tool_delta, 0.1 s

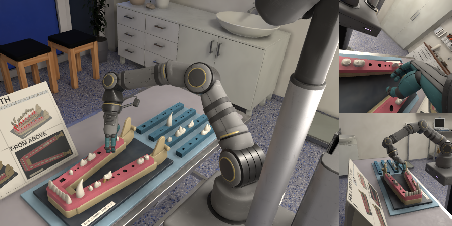R -148 670 813, 0 100 0, -9 0 -100, 23, tips 12 21 104, 20 58 105, 5 57 105. Base. Camera 1608, 4 54 84, 100 -7 0

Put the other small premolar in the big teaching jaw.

R518451503500500544501t500500500i500500500m500500500 B500500500
